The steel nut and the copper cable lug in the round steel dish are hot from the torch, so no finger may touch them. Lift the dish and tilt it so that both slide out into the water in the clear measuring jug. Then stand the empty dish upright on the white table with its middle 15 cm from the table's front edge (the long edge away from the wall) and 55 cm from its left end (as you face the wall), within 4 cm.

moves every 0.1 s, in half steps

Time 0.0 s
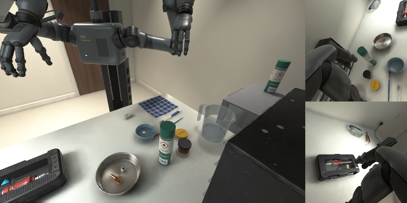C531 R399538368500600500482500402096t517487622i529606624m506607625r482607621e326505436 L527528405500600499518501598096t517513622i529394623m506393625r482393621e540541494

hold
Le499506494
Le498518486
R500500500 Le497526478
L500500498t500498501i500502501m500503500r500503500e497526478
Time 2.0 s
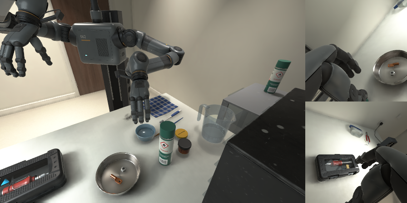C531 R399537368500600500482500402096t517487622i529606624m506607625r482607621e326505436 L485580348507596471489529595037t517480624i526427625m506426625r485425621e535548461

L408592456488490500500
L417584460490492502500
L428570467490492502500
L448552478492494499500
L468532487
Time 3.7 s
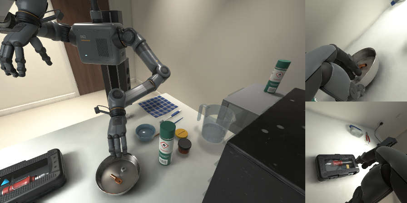C531 R399538367500600500482500402096t517487622i529606624m506607625r482607621e326505436 L466611336509593463483538591018t518468622i525435624m506432624r485431621e513573448

L502520498t499507501
L500510498
hold
hold
hold
Lt500495500i500504500m500505500r500505500
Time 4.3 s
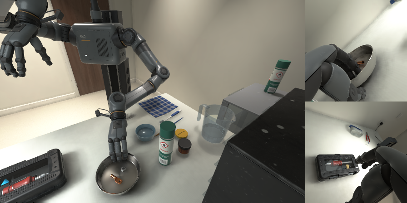C531 R399538367500600500482500402096t517487622i529606624m506607625r482607621e326505436 L466614336509593463483538591026t516475623i525431624m506432625r485431621e513574448

hold
Li500504500m500505500r500505500
L500500500498500500500t500497500i500504500m500505500r500505500
Lt500497500i500504500m500505500r500505500
Lt500497500i500504500m500505500r501506500
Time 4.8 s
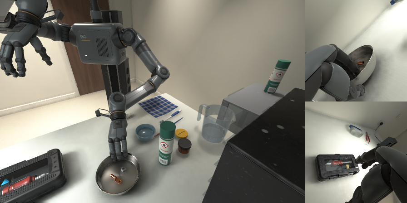C531 R399538367500600500482500402096t517487622i529606624m506607625r482607621e326505436 L466614335509592462483539591012t517468623i525438625m506440625r486439622e513574449

Lt500496500i500505500m500505500r500500499
L500502502498498498500i500505500m500505500
Lt500496500i500505500m500505500
Lt500496501i500500499m500500499
Lt500496500i500499499m500500499
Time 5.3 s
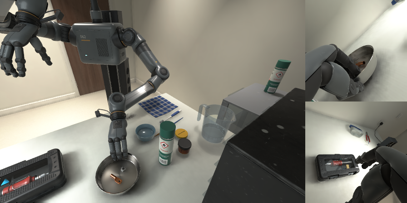C531 R399538367500600500482500402096t517487622i529606624m506607625r482607621e326505436 L466614335510592461483540590004t517463624i524442625m506444625r486438621e512575449

L498500502498500500500t500495500
L498494502494500499500t501495498i500503499m500503499
L498484502490502498500t502481492i499512496m500507497r500502499
L500470502485502494500t505468482i498520492m500511495r500504499
L503454504479502493500t506463476i498523489m500513493r500505498e514494510
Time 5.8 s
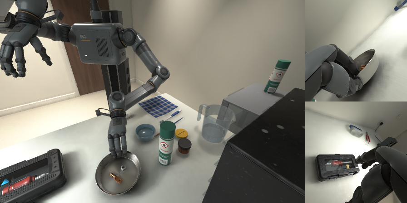C531 R399538367500600500482500402096t517487622i529606624m506607625r482607621e326505436 L466610336512588453485548586000t517457622i524442624m506445624r486438621e513575450

L507436509477502494500t506464478e522486513
L512418512479502493500t507462475i498527486m500515492r501507498e526480514
L519398515483500495500t507462474i498529485e532472513
L525394520491500497500r501508497e538462512
L528388522496500499500i498529484e542454510
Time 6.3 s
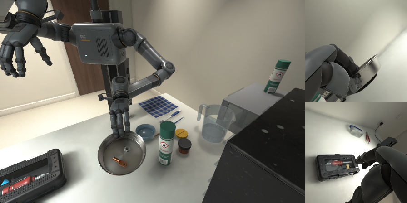C531 R399538367500600500482500402096t517487622i529606624m506607625r482607621e326505436 L471585339515580442487560579000t517455621i525441625m506445624r486438621e521568454

L528390522498500498500e540450508
L525400518e533452505
L521418515
L514442512
L509464507
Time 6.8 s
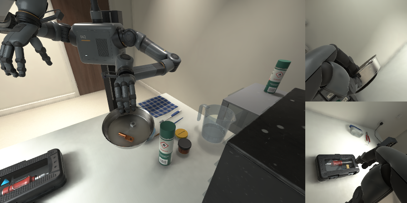C531 R399538367500600500482500402096t517487622i529606624m506607625r482607621e326505436 L477564343515580442487560579000t517455621i525441625m506445624r486438621e529557456

L505482503
L500492502498500498500
hold
Lt507463475i498530483r501508497
L500496502
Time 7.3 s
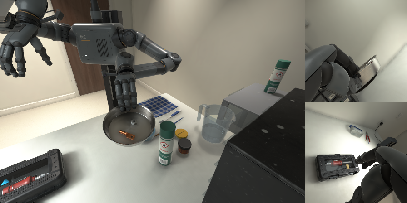C531 R399538367500600500482500402096t517487622i529606624m506607625r482607621e326505436 L478563344515580441488560579000t517455621i525441625m506445624r486438621e530556456

L505488503495494497500
L509478507493486495500
L516460512491474493500
L526442514493462493500e482498462
L540434512493452493500e478494451
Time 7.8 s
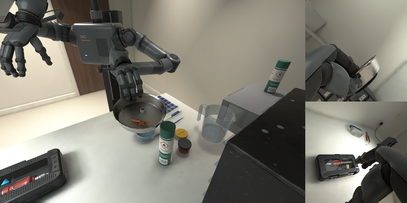C531 R399537367500600500482500402096t517487622i529606624m506607625r482607621e326505436 L483553346532576443473565571000t517455621i525441625m506445624r486438621e527557451

L554442510491446497500t506464476m500515491e474498451
L572468507488446504500e481506471
L588496505483450511500e491510493
L604524502478454516500e499518516
L613542500473456518500e503524530
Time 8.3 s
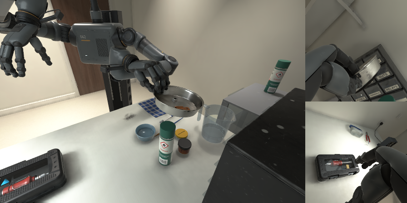C531 R399537367500600500482500402096t517487622i529606624m506607625r482607621e326505436 L507551347549573452439568541000t517456621i525441625m506445624r486439621e524559447

L614550504471460519500e504526536
L611544511467464519500e506524540
L598528519467474521500e511518547
L583514527467486523500e515514556
L571502538465494524500
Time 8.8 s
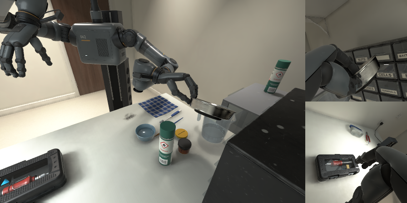C531 R399538367500600500482500402096t517487622i529606624m506607625r482607621e326505436 L534560351545569443418558505000t517456621i525441625m506445624r486439621e526565459

L559494543463500524500
L550490545465502524500
L545492540471504521500
L533494529478504514500t506464477i497531483r501507497e500508553
L519496517487502508500e501502532
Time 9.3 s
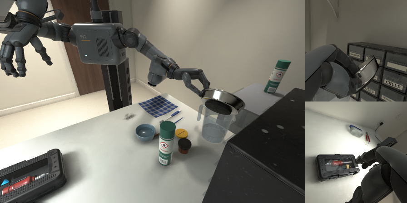C531 R399538367500600500482500402096t517487622i529606624m506607625r482607621e326505436 L545559360530559425409540495000t517456621i525441625m506446624r486441620e528569478

L507498509492500503500
hold
hold
hold
hold
hold
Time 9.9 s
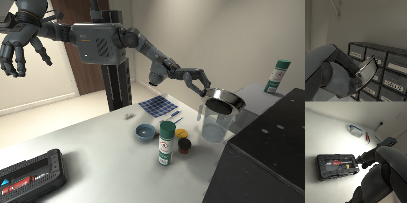C531 R399538367500600500482500402096t517487622i529606624m506607625r482607621e326505436 L546559361529558424408539494000t517456621i525441625m506446624r486441620e528569480

L498496502502500498500
hold
Lt506465478i497532482m500514493
hold
hold
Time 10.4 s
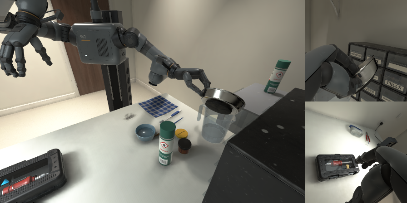C531 R399538367500600500482500402096t517487622i529606624m506607625r482607621e326505436 L546559361530559424408539495000t517456621i525441625m506446624r486441620e528569480

L501496506494500499500
L504496510488502502500
L508496515481502507500
L515496518476504512500
L520496521468504517500e482520543
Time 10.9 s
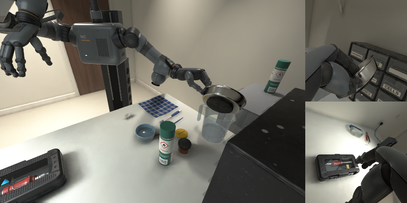C531 R399538367500600500482500402096t517487622i529606624m506607625r482607621e326505436 L548558363525550417406533492000t517456621i525441625m506446624r486442619e526572485

L520496525465506522500e477522546
L520498527465506522500e471526547
L518500527465506520500t505465478i497533481r500504499e466528544
L518502527465508520500
L518504527467510519500
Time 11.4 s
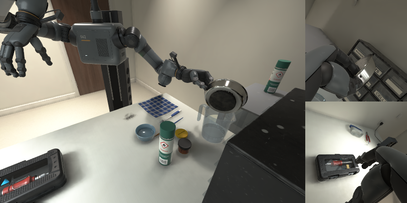C531 R399538367500600500482500402096t517487622i529606624m506607625r482607621e326505436 L553558370510522403401507492000t517456622i525441625m506447624r487443619e518579497

L516502526469512519500e448534528
L516502524471512519500e440540515
L516502522473512518500e444536507
L515502520475512520500e454528505
L515500520475512520500e464520506
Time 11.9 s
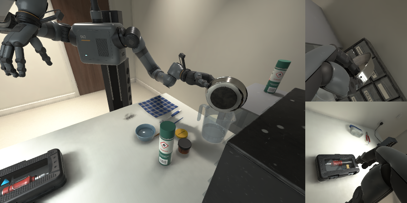C531 R399538367500600500482500402096t517487622i529606624m506607625r482607621e326505436 L557558376496498400401487504000t517457622i525442625m506447624r487444619e505587502

L517500520474510518500e468516503
L518502522474510518500e467516499
L517504520474510518500e472514500
L513504516476508516500e480510501
L512502514480506513500e486506500
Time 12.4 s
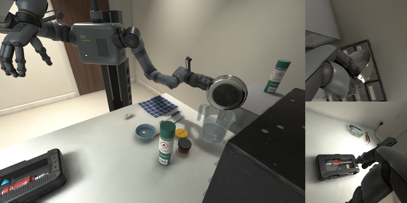C531 R399538367500600500482500402096t517487622i529606624m506607625r482607621e326505436 L561559381490475404405473517000t517457622i524442624m506448623r487444619e498590503

L508502511487504508500e490504500
L505500507490502504500e494504499
Le496504499
Le498502498
Le498502498
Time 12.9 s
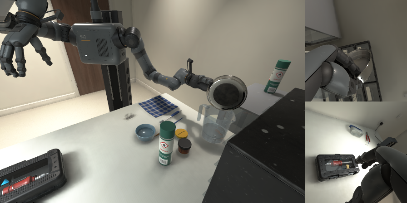C531 R399538367500600500482500402096t517487622i529606624m506607625r482607621e326505436 L563559382489469405407470520000t517458622i524443624m506448623r487444619e497591504

Le498502498
Lt505462477i497531481m500511494r500501500e498502498
Le498500498
Le498500498
L498496500
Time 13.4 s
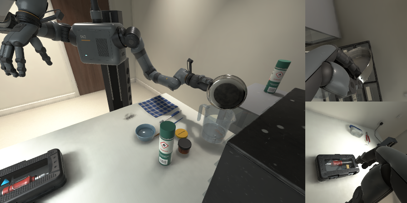C531 R399538367500600500482500402096t517487622i529606624m506607625r482607621e326505436 L563559382489469405407470520000t517458622i524443624m506448623r487444619e497591504

L493490495503504495500
L484480488511506492500
L468466477520506487500e551470514
L450454465529506479500e568456510
L434450456536510474500e590432508
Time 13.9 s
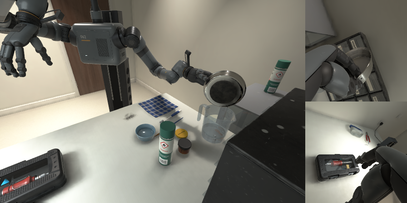C531 R399538367500600500482500402096t517487622i529606624m506607625r482607621e326505436 L554552376482489402405478520000t516458622i524444624m506448623r487444619e508584507

L424454451540514469500e603410500
L416466452537522468500e600396492
L408476456535532466500e589386488
L405486462531536463500e572386483
L404490468526538459500e555394475
